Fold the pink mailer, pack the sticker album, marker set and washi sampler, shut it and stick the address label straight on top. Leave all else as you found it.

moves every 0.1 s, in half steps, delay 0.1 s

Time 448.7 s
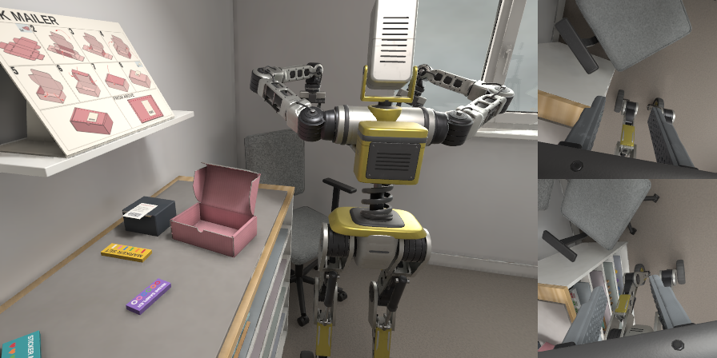C522 R646570596466594504593534488049e707537537 L553572613499600500599500486049e498526570

B500500468
B500500474
L498500498 B500500480
R498500500 B500500487
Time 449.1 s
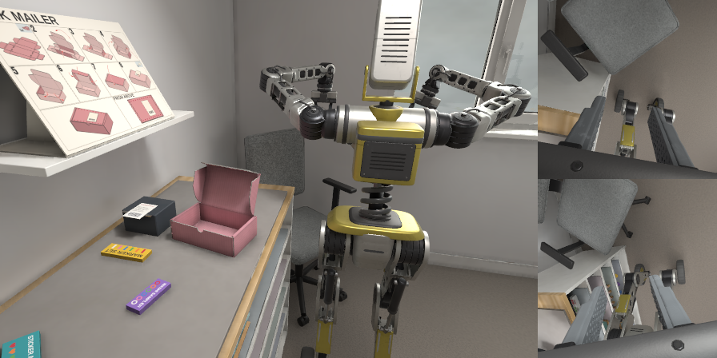C522 R655570591467594508592534479049e711537527 L565572616499600500597500477049e505526578

B500500493
B497500498
B489500500
B477500501
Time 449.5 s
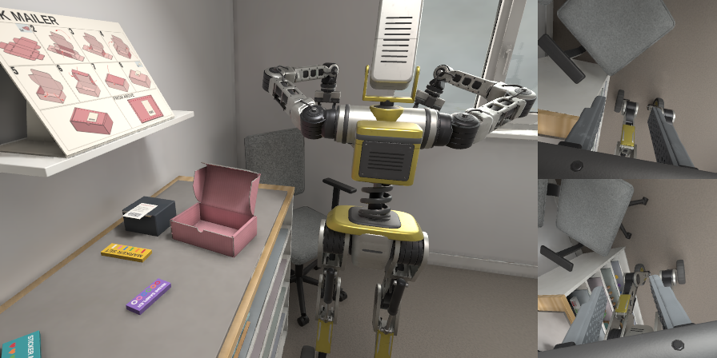C522 R657570589467594508591534477049e711537524 L566573616499600500597500475049e505526577

B466500500
B457500500
B449500500
B443500500
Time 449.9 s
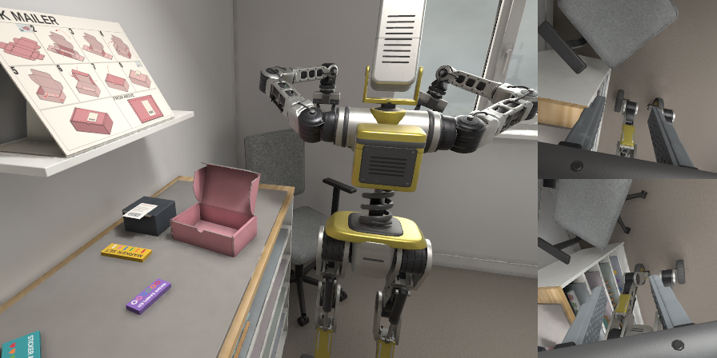C522 R653570573467594508591534477049e706537506 L562573600500600500597500476049e501526559

B438500500
B436500500
B436500500
B438500500
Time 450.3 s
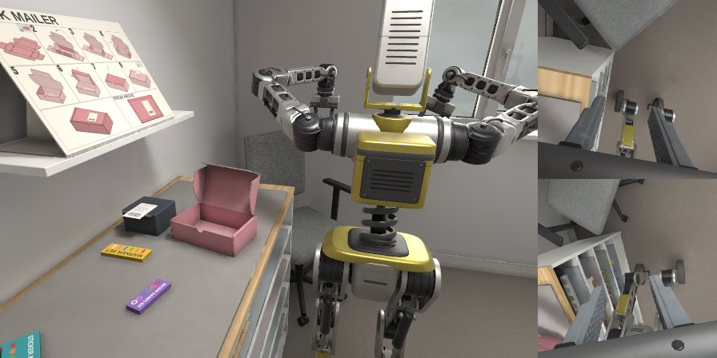C522 R646570546467594508591534477049e699537479 L556572573500600500597500476049e494526532

B441500501
B447500501
B454500500
B463500500
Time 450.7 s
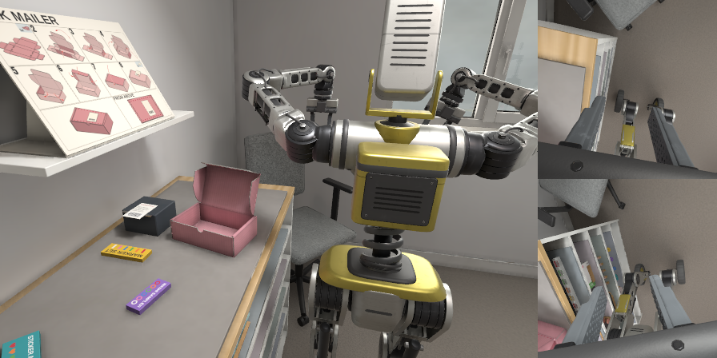C522 R640570521467594508591534478049e694537455 L549572548500600500597500476049e488526508

B473500500
B484500500
hold
R501502504 B500500504
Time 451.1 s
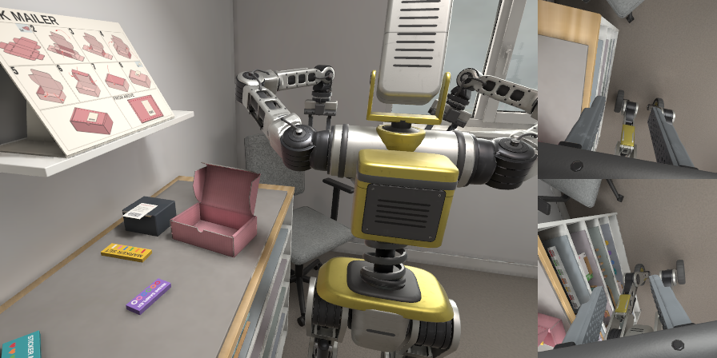C522 R637570511467594508591534477049e692537447 L547572537500600500597500476049e486526500

B501500511
L498500500 B500500519
B499500526
R498500500 L498500500500498500500 B499500533
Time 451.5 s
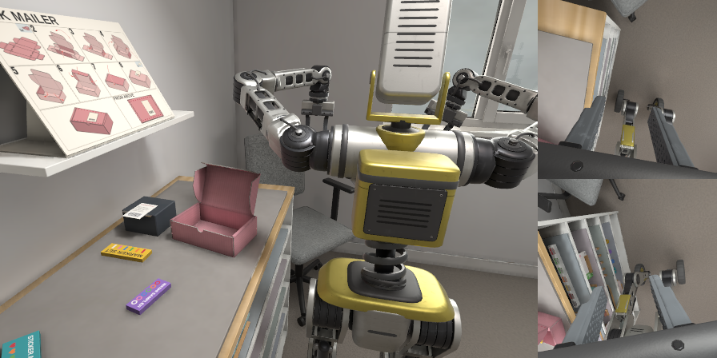C522 R633570514467594507592534481049e690537454 L542572537500600500598500480049e482526496

B500500540
B500500547
L498500500 B500500552
R498500500 B500500557
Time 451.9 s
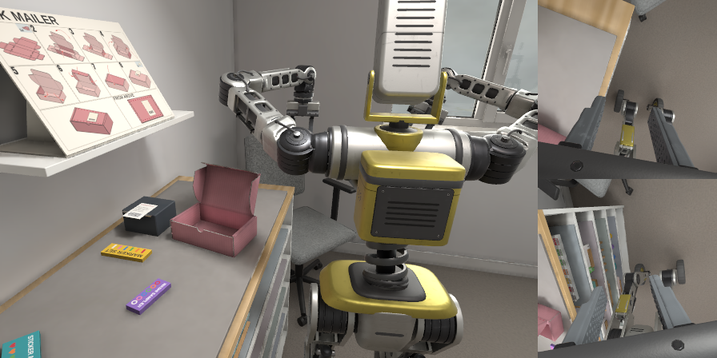C522 R619570522466594502594534494049e683537471 L526573532500600500600500494049e471526482

B500500563
B500500568
L500500498 B500500571
B500500574
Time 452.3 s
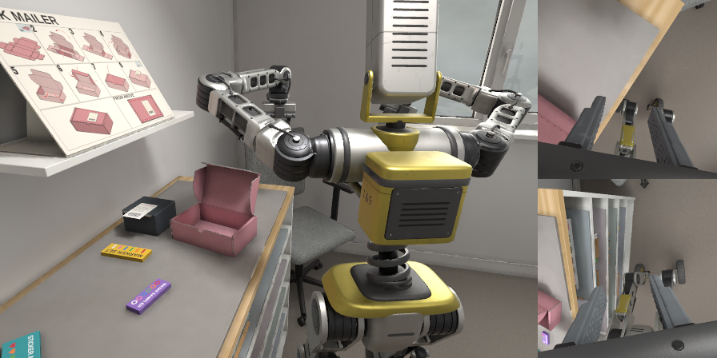C522 R597570529466594495593534512049e669537493 L503572521500600500599500514049e459526460

B500500577
B500500580
B500500581
B500500581
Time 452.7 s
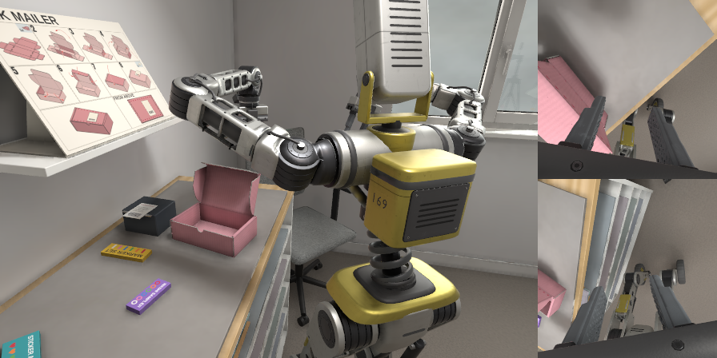C522 R568570532469594487588534534049e647537514 L479572501500600500593500537049e451526431

B500500581
B500500581
B500500580
B500500578
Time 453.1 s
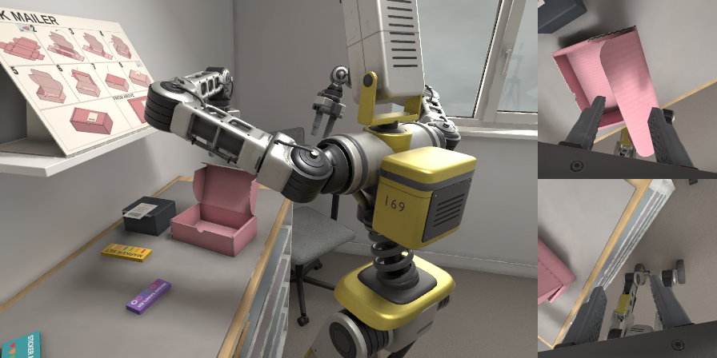C522 R539570528473594480576534555049e619537530 L461572476500600500581500559049e451526401

B500500575
B500500572
B500500568
B500500563
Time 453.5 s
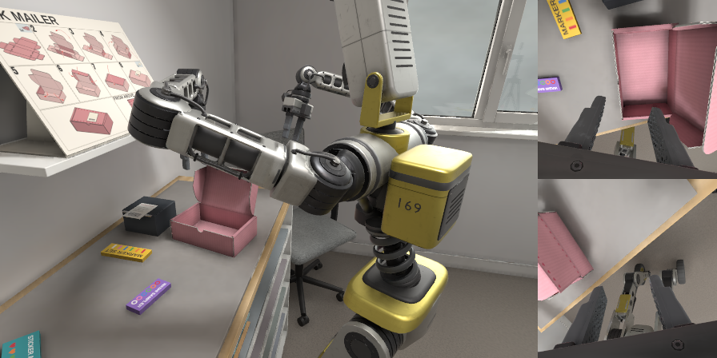C522 R514570518478594474561534571049e592537538 L450572449500600500565500576049e457526375

B500500558
B500500553
B500500547
B500500540
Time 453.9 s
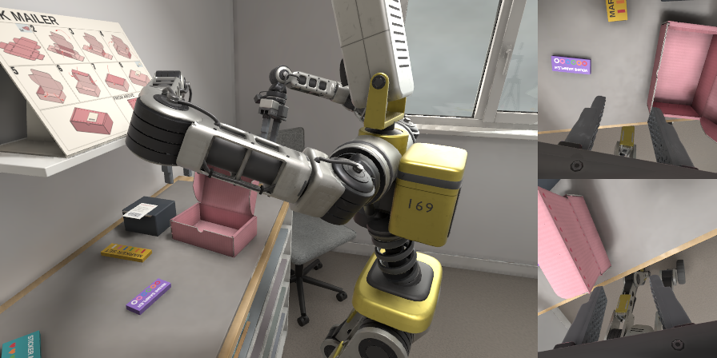C522 R497570506483594471548534581049e571537540 L445572427500600500550500586049e465526356

L500500502 B500500534
B500500527
R502500502 B500500520
B500500512
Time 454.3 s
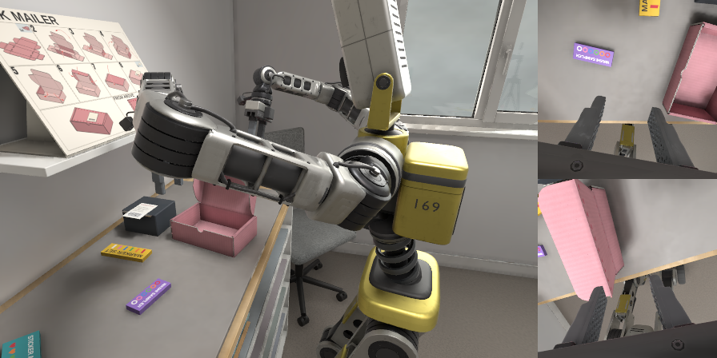C522 R488570498486594469540534585049e561537540 L445572415500600500542500591049e471526347

L500500502 B500500505
hold
hold
hold
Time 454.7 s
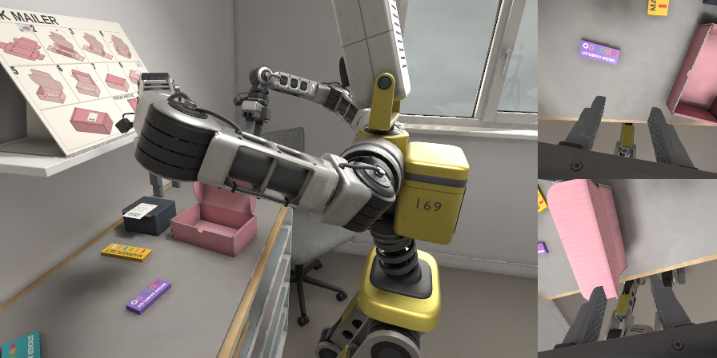C522 R487570497486594469538534586049e560537540 L445572413500600500540500591049e471526347

hold
R488506514500502500500 L488528459505508503533
R476512528500504500500 L478558420509516505500
R470512531500504500500 L474570405509518507500
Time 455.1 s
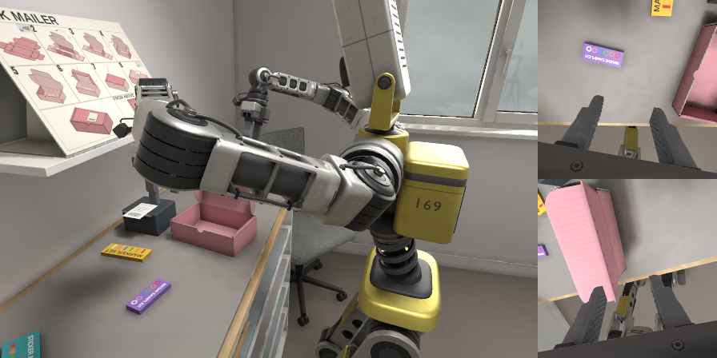C522 R485571501486594469540534585049e559538539 L443579405498600503546498589082e473531338

R472512530 L474568407509518507500
R485508520500502500500 L472566409509518507500
R495502507 L465564412507518509500
L441556430507518509500
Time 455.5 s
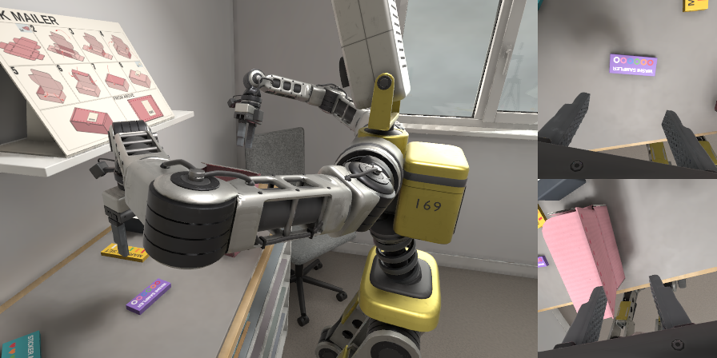C522 R481573505485594469541534585049e557539539 L436594384493599510558496581082e481543320

L415548448507518509500e503516493
L403546458507518509500e488508512
L399542460507520509500
L402544456508518511500
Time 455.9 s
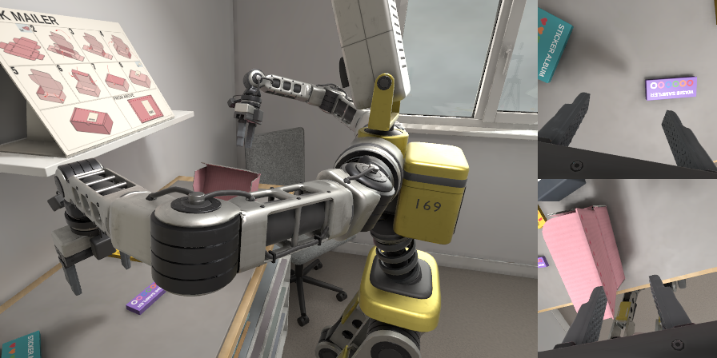C522 R481573505485594469541534585049e557539539 L416604374489598517569495572082e480546321

L406548451508518511500
L409550447508518511500
L413550448506518513500
L425542457506518513500
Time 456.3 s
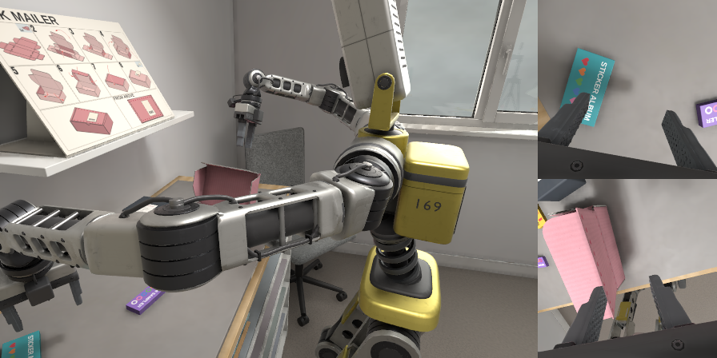C522 R481573505485594469541534585049e557539539 L396615361484596524579497561082e474552329

L443532468506516511500
L467516485505510507500
L488504498
hold
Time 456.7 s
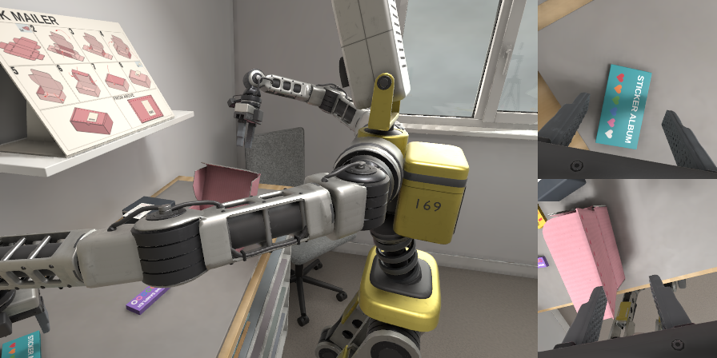C522 R481573505485594469541534585049e557539539 L388620357481594529584500555082e469557337

hold
hold
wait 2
L500498502
hold
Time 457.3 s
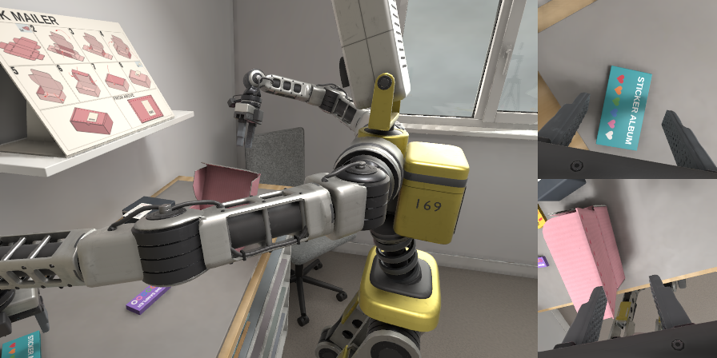C522 R481573505485594469541534585049e557539539 L388620357481594529584500555082e469557336

hold
hold
L504524497500498500500
L505548495
L504550497500498500500
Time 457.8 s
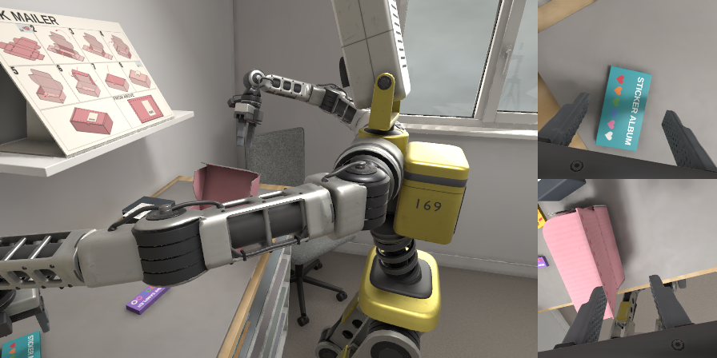C522 R481573505485594469541534585049e557539539 L389623357481594529583500556082e470559336

L500538500
R500500500 L500524500
L500512500500500500472
L500504500
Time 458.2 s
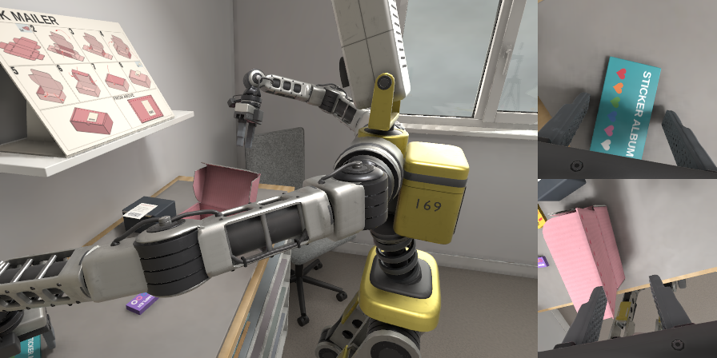C522 R481573505485594469541534585049e557539539 L389631356481594528583500556080e469562338

hold
hold
L500496500
L500476500500500500496
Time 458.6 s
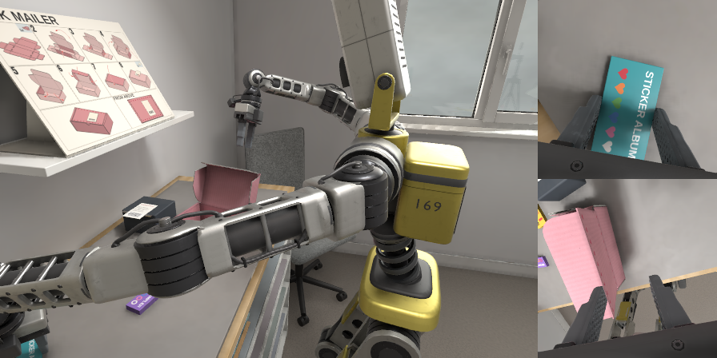C522 R481573505485594469541534585049e557539539 L389630356481594528583500556058e469562337

L503454506
L521454529500494500500
L539462557500490500500
Re500500500 L549464572500490500500e522462460
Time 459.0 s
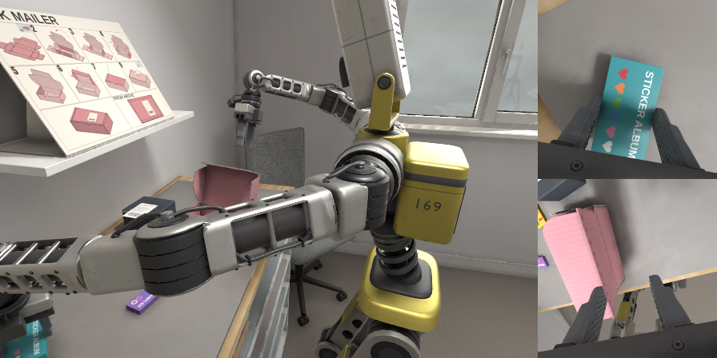C522 R481573505485594469541534585049e557539539 L393621363479594527580500559058e473556330

L557460585500490500500
L564458594500488498500
L565456596502486498500
L565460596502486500500
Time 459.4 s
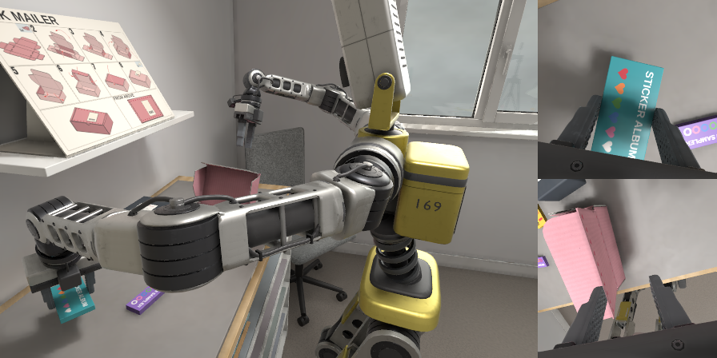C522 R481573505485594469541534585049e557539539 L406612382477594525575500567058e476549326

L565468600500488500500
L568478601500486498500e484476529
L568490601502486498500e480474539
L568498601502486500500
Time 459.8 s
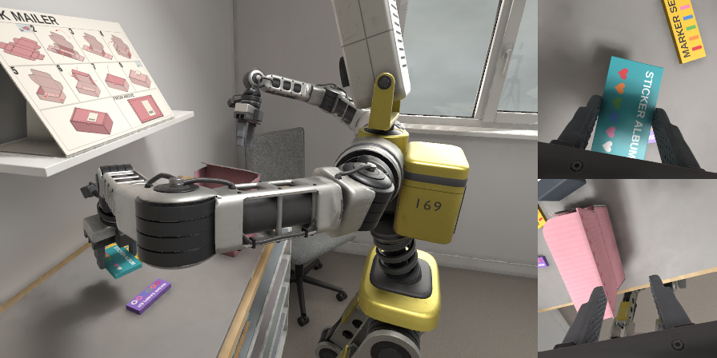C522 R481573505485594469541534585049e557539539 L421607405475594523568500574058e473544332

L568500601500486500500
L568502601500486498500
L568504601502486498500
L569508601502486500500e477484590
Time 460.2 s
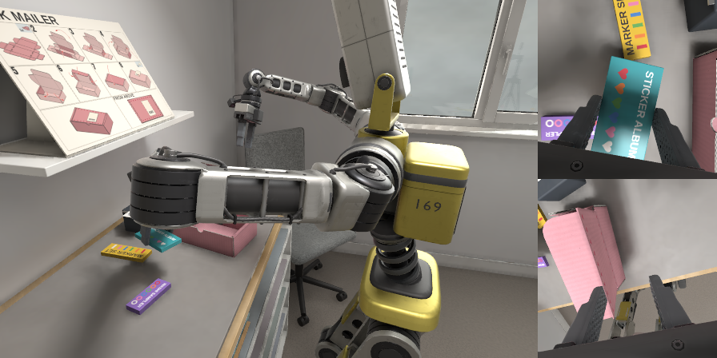C522 R481573505485594469541534585049e557539539 L436608427473594520559500580058e467541347

L568510601500486500500e481486602
L568510601500486500500e487492607
L567510599500486500500e496496610
L562510592502488500500e503500605
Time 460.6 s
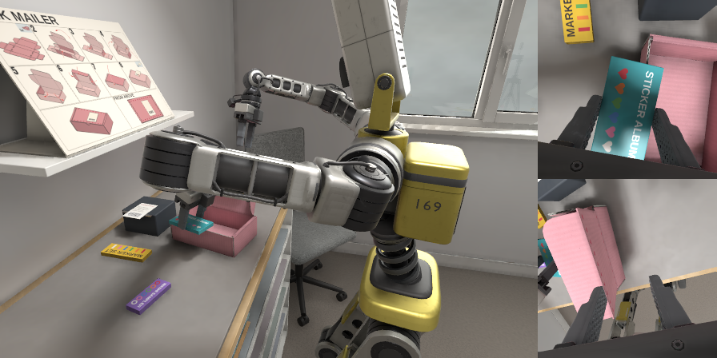C522 R481573505485594469541534585049e557539539 L451610450470594517551501586058e464538371

L552508577502488500500
L536506555502488500500
L518502526
L505500505
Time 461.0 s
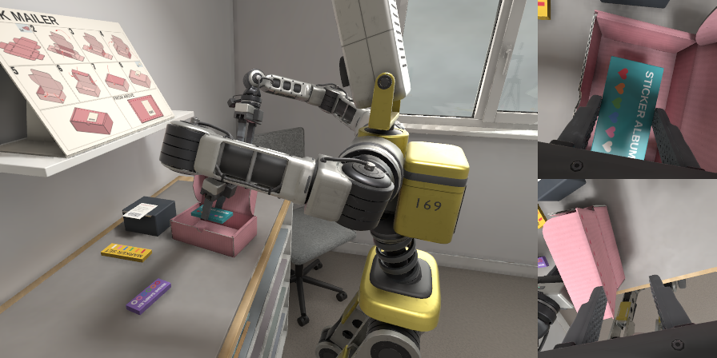C522 R481573505485594469541534585049e557539539 L459611462469594515544500590058e465539385

hold
hold
L498550500
L498596500
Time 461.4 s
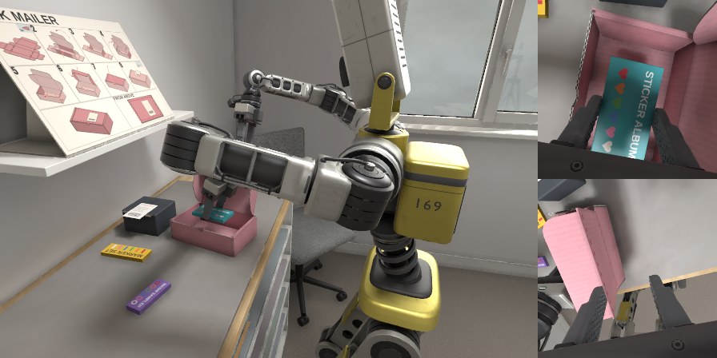C522 R481573505485594469541534585049e557539539 L459615462469594515544500590058e465541386

L500588500
L500552498
L502526500
L500514500498500500512
